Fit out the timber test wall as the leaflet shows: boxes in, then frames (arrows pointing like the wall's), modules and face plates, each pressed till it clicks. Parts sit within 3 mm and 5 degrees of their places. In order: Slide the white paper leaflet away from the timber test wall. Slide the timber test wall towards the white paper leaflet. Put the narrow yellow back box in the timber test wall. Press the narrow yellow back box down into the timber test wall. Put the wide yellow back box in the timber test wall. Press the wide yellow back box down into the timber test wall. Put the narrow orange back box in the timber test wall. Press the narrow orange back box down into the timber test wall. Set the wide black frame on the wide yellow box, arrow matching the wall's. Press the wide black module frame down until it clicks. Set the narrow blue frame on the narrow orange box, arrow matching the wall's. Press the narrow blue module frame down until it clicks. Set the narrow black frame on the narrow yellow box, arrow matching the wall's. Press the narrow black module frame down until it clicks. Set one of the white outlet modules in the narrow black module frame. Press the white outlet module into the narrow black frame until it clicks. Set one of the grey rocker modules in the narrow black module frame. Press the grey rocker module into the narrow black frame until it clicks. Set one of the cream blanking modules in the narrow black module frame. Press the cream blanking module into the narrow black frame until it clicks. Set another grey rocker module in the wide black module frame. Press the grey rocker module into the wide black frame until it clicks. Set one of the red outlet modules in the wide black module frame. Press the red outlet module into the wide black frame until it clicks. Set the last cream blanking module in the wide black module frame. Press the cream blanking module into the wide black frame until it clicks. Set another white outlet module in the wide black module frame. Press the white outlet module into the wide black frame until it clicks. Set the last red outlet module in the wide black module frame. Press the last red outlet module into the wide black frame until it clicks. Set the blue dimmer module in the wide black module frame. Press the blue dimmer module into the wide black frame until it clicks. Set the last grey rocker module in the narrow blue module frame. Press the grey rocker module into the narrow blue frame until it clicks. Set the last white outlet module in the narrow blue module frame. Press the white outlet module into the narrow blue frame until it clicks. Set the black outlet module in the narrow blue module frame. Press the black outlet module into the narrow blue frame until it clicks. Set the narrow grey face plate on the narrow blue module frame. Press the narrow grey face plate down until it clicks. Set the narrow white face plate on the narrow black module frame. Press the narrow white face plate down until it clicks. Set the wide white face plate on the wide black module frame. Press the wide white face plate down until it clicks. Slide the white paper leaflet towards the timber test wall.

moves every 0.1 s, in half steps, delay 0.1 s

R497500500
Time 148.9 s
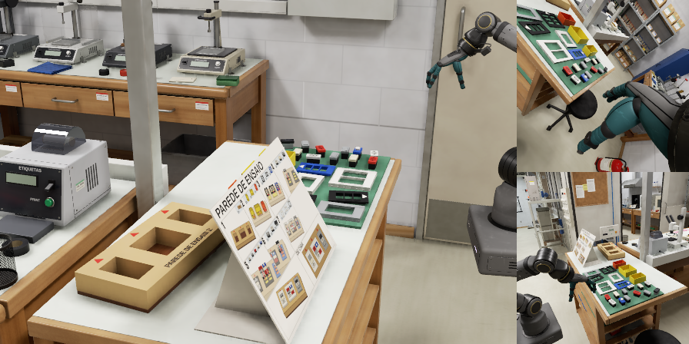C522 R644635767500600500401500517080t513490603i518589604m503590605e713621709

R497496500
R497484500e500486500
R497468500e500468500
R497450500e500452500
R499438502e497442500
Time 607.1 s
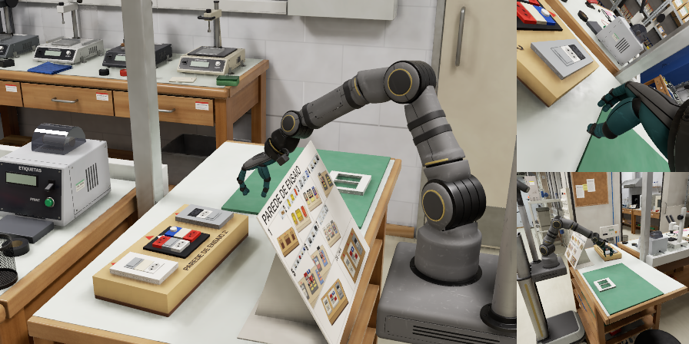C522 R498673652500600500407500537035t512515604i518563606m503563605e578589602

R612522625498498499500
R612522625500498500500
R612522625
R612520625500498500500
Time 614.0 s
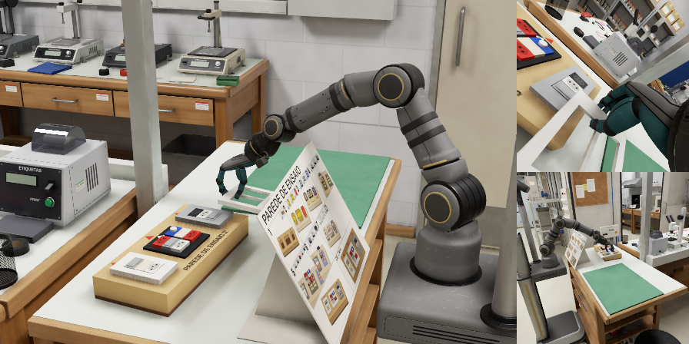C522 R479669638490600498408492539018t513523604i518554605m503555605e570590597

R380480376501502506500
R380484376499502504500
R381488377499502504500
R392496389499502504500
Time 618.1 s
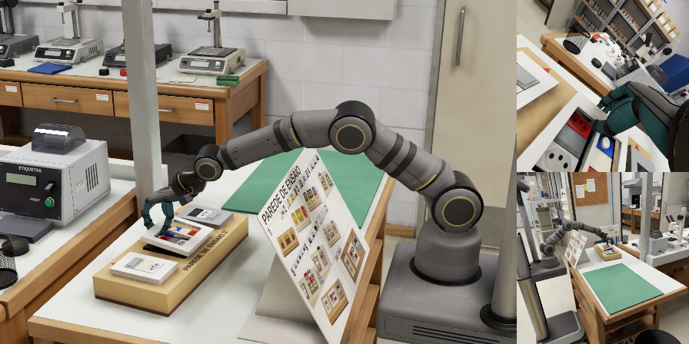C522 R440673600484599499410486542018t512523604i518553605m503555605e545605575

R498504499511502496500
R500506500511502496500
R500504500510502498500
hold
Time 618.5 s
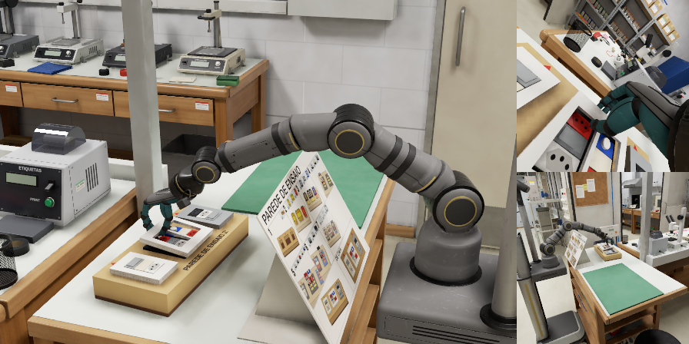C522 R440673600486599504410486542018t512523604i518554605m503555605e544606572

R500500500503500500500
R500498500
hold
hold
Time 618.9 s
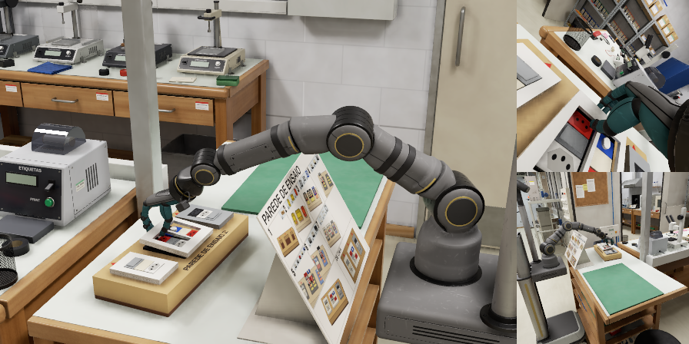C522 R440674599487599507410486542018t512523604i518554605m503555605e543607571

hold
R502496501
R500494503500504503500
R500492503501506506500m501494497
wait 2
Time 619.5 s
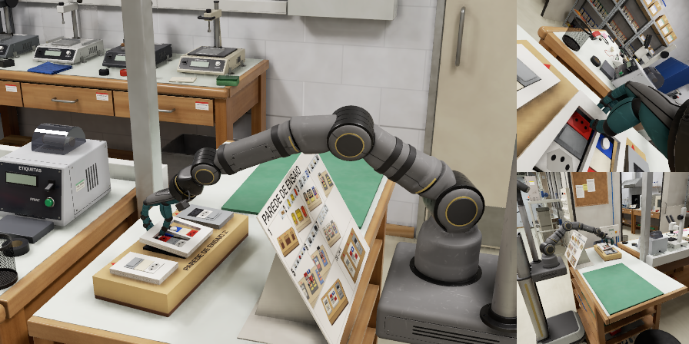C522 R440673600486599507411485543018t512523604i518554605m503555605e544606570

hold
hold
R500498503500502500500
hold
R500502503498502499500
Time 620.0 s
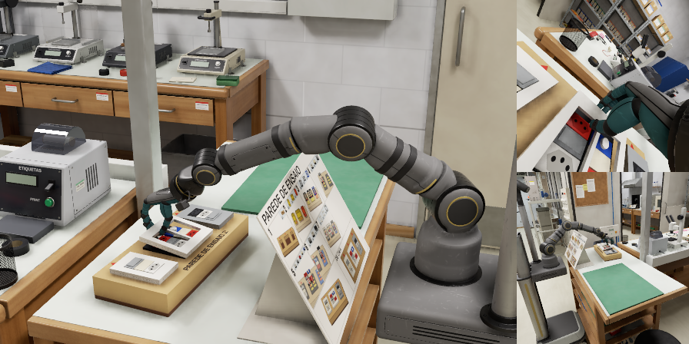C522 R440672600485599507412483544018t512523604i518553605m504555604e544606569

R500504503
R500506503498502496500
R500506503
hold
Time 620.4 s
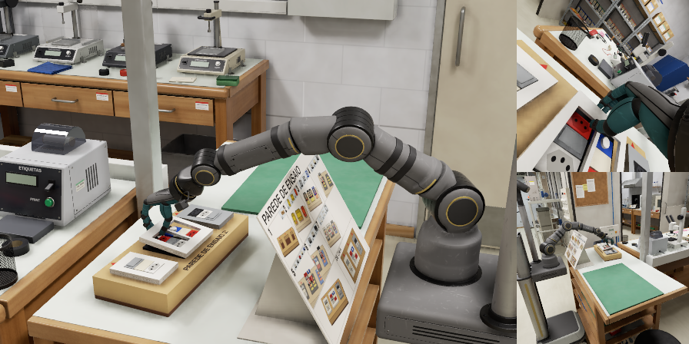C522 R440673600487599507412485545018t512523604i518554605m504555604e543607569

Rt504519494
hold
hold
Rt502510498i500494498m500497499
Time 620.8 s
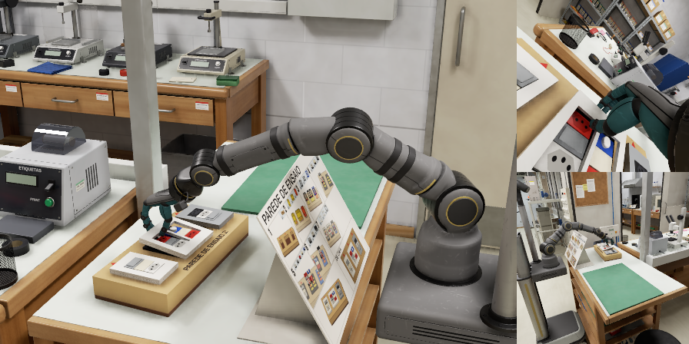C522 R440674600487599507412485545018t513523604i518553605m504555604e543607570

R500498500t499500500i499500500m500499500
Rt500499500i500501500m500501500
Rt500499500i500502500m500502500
Rt500499500i500502500m500503500
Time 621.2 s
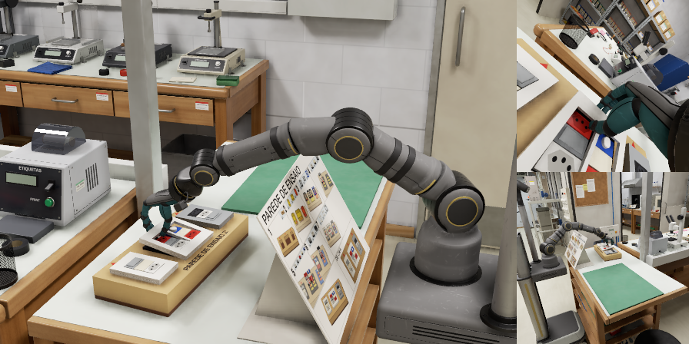C522 R440674600487599507412485545022t512520605i518555605m504556605e543607569

R502498501t500498500i500503500m500503500
R502494501t500497500i500503500
R502490501i500504500m500502500
R500488503t501499500
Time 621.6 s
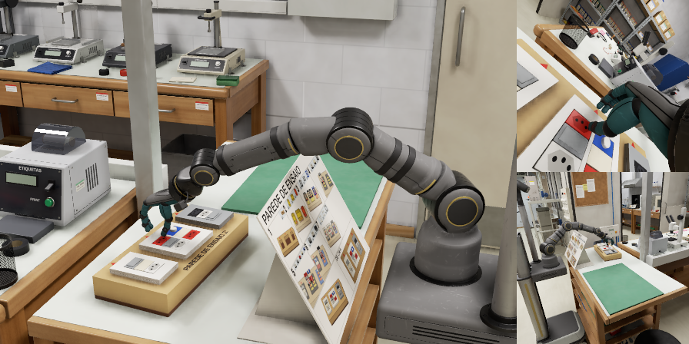C522 R440673600487599507412485545028t512518605i518559605m504559605e543607569

R502490501t501499500i500503500m499502501
R504492501498498499500t501494500i500507500m499508501
R508496499t500488500i500512500m500513500
R513496500498498496500t500484500i500516500m500516500
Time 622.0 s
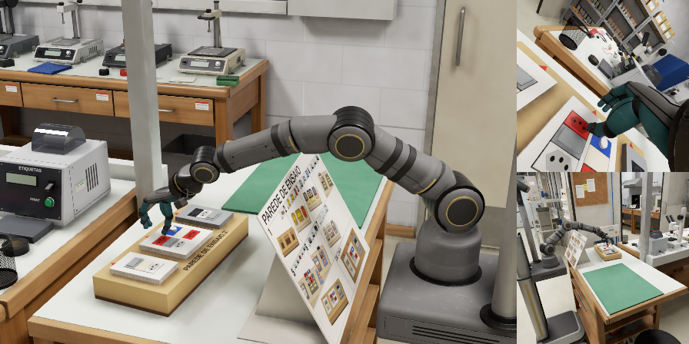C522 R440672600487599507412486545036t513515605i518564606m503564606e543606570

R516498500497498495500t500483500i500516500m500516500
R517498498
R520500498497498495500
R521498496498498493500
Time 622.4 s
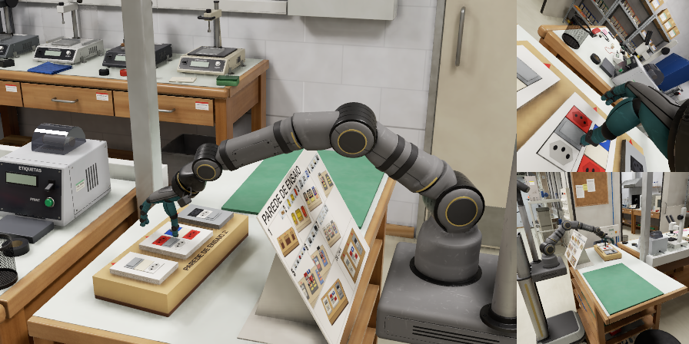C522 R443672599490599505411488544072t513497605i518582606m503582606e545605570

R523498498496498492500
R523498498496498492500
R523498498496498492500
R521500496495498493500
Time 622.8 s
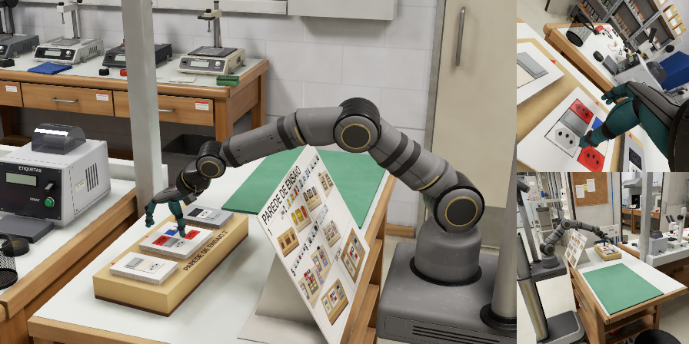C522 R447671598494600503410493543074t513496605i518582606m503582606e547602571

R521500496495498493500
R520498498497498495500
R518500500498498493500
R516500500
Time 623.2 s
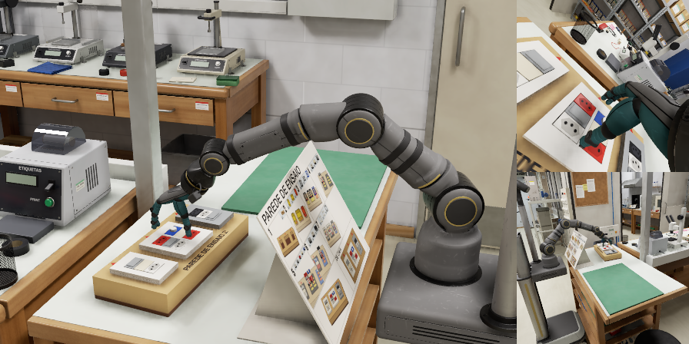C522 R450672598497600501409497542074t513496605i518582606m503582606e548600572

R513498500498500496500
R510498500
hold
hold
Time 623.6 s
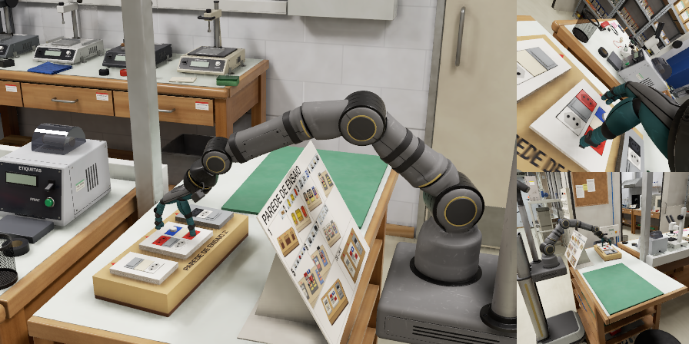C522 R452672597499600500409499542074t513496605i518582606m503582606e549599572

hold
R499510502500498497500
R499520502
R500530500
R502532501
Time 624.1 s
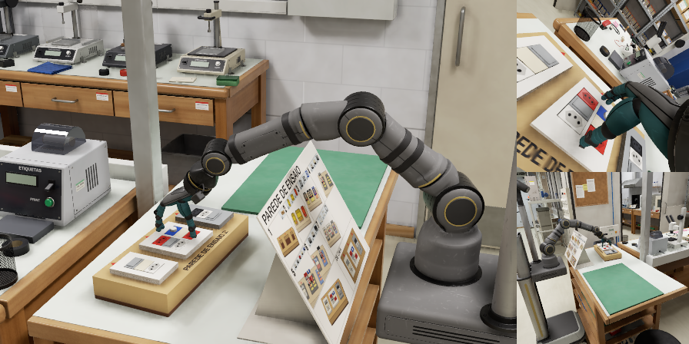C522 R452673598500600500409500542074t513496605i518582606m503582606e549600572

R502528501
R502530501
R502532501
R502534501t500501500
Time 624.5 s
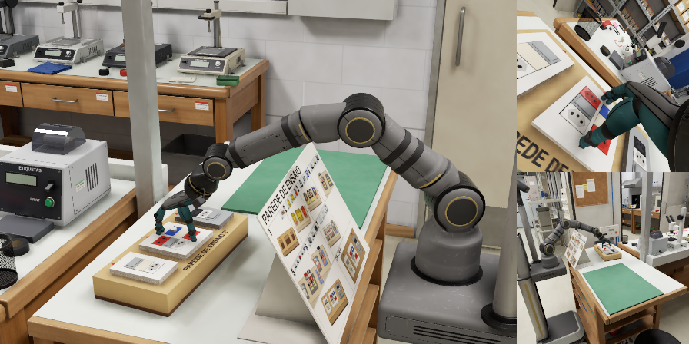C522 R452675598499600501409499542074t513495605i518582606m503582605e548601572

hold
Rt500502500m500501501
hold
R503532500t500503500i500500499
hold
Rm500502502
R503522500t500501501i500503500m500504502
R502502501m501505502
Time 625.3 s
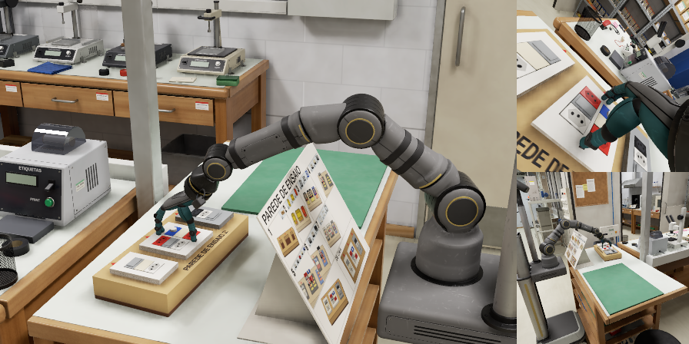C522 R452675598499600501409499542075t512495604i518582605m503582604e548601572

R507474498498498496500t500500501
R515440494497498495500m501505501
R535406485495496491500t500506500i500493500m500494500
R564386475493496486500t500511500i500487500m499491499
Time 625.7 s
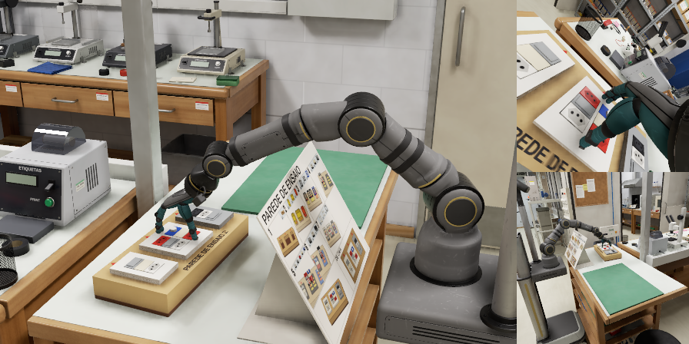C522 R452672597500600500409500541078t512495605i518585605m504587606e549599572

R588384466492494481500i500487500m499490499
R603386460491492477500t500508499i500488500m500489499
R609392458490490474500t500509499i500494500m500488500
R614396456489490473500t500504500i500495500m500495500
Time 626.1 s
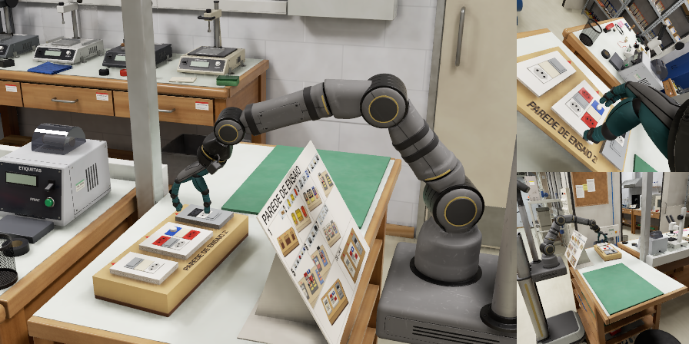C522 R466652591510599496408511538051t513507605i518569605m503573605e564587572

R618402454490492471500t500504500m500495500
R620404454492492472500t501516498i500489499m500495499
R623408454492492475500t500501500i500499500m500498500
R623412454492492478500t501510498i500494499m500496499
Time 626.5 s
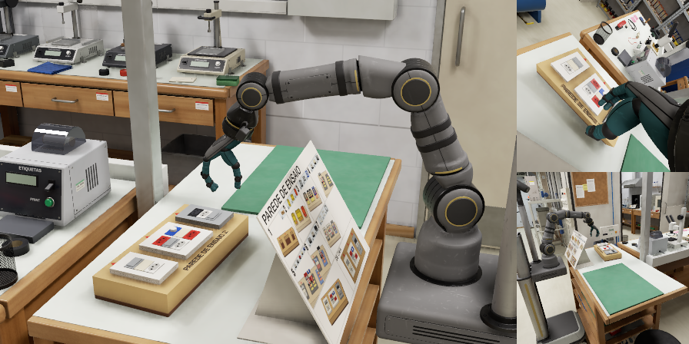C522 R483638584523597492409524533037t513515604i518564605m503566605e575582571

R615422457492494481500t500494501i500505501m500501501
R599436465495496483500
R577452472
R554466482498498493500
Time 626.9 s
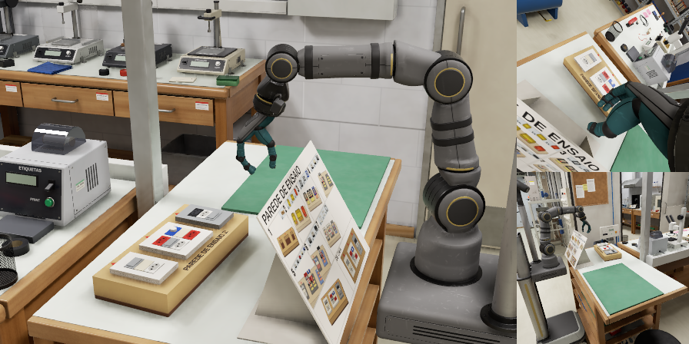C522 R504624576533594489411535528038t513515605i518565606m503566605e591578572

R536478488
R522486495498500496500
R513492497
R506496499500500497500
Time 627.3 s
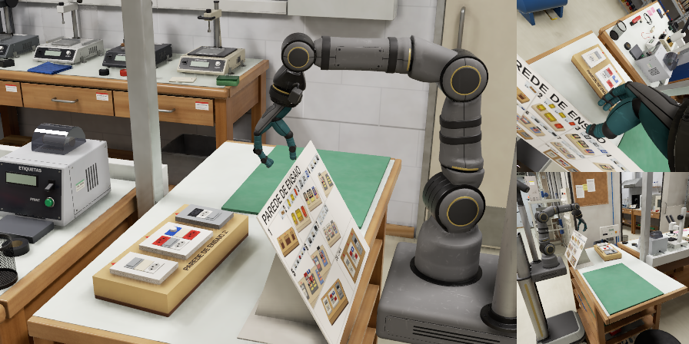C522 R509620574535593489411537527040t513513605i518566606m503566606e595578572

hold
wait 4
R497500503
hold
hold
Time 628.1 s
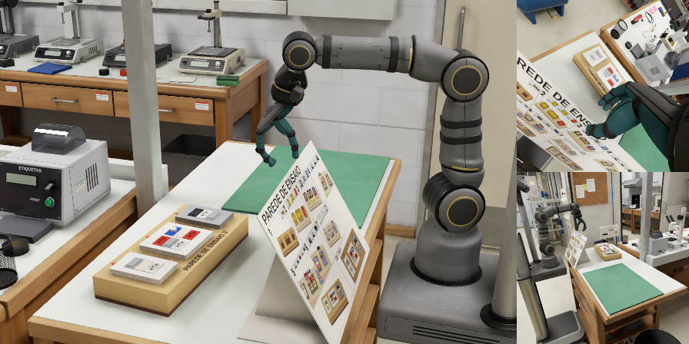C522 R510620573536593489412538527040t513513605i518566606m503566606e595578572

hold
hold
R503512503t500506500i500494500m500494500
R507524504
R513538503t500507500i500493500m500494500
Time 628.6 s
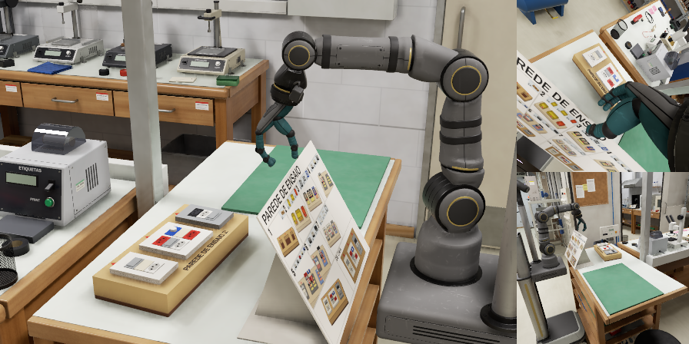C522 R510620574536593489412538527037t513514605i518564606m503565606e595578572

R517544504t500504499i500496499m500499499
R516544505t500508498i500494498m500497499
R515540504t500501500i500499500m500498500
R510530503
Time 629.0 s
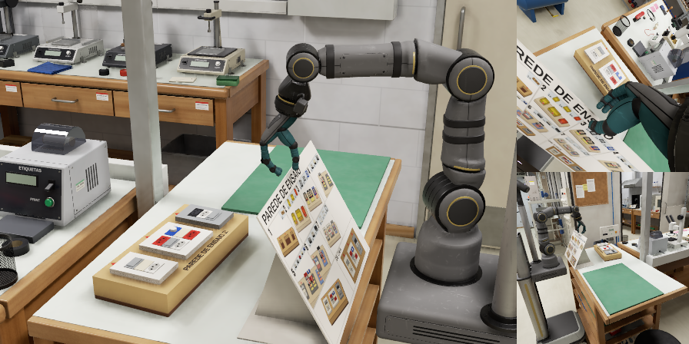C522 R513627574536593489412538527023t513522604i518556605m503559605e598578572

R506522502i500502501
R503512503502500501500i500501500
hold
hold
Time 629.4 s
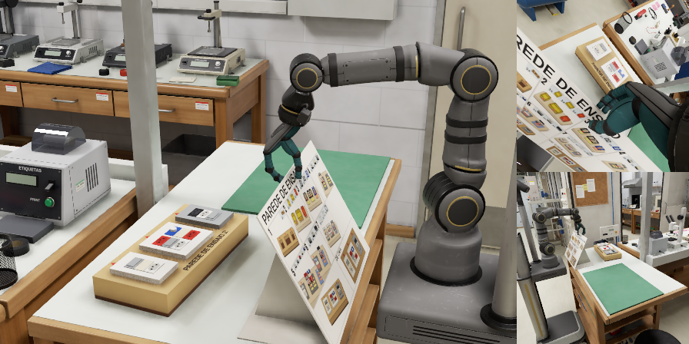C522 R514631574536593489412538528023t513521605i518557605m503558605e600578572

Rt500503500i500497500m500497500
Rt500506500i500495500m500495500
Ri500495500m500495500
Rt500505500i500495500m500495500
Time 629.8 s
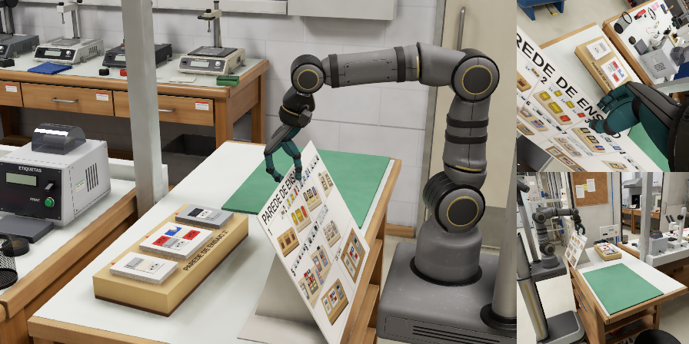C522 R514631574536593489411537528016t513525605i518554605m503554605e600578572

Rt500505500i500495500m500495500
Rt500505500i500494500m500495500
Rt500505500i500494500m500494500
Rt500505500i500494500m500494500
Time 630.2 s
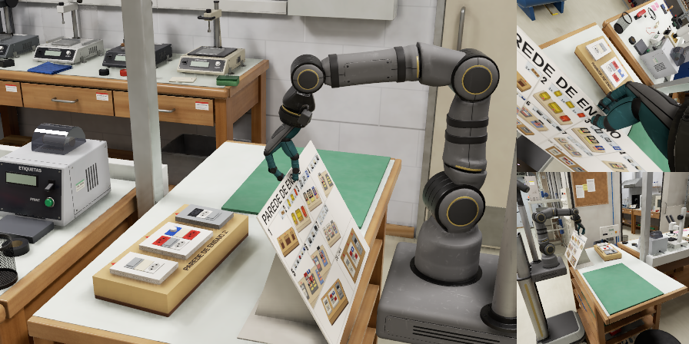C522 R514631574536593489411537528005t513530605i518548606m503548606e600578572

Rt500500499i500494500m500494500
Rt500505498i500497498m500500499
Rt501510496i499495497m500499498
Rt501516494i499494496m500498497
